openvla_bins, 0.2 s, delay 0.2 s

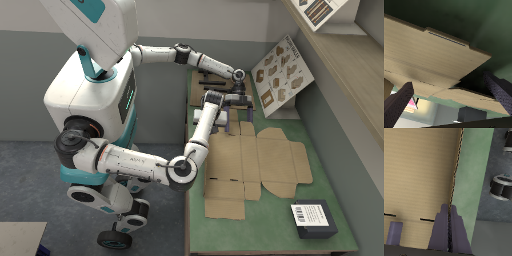R 64 36 1064, -5 52 85, -100 -8 -1, 3. L 224 8 1150, -1 100 -2, 87 2 49, 128. Base. Camera 897, 6 -66 -75

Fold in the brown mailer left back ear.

128 129 131 123 128 128 0 127 141 117 128 128 128 255 128 128 128
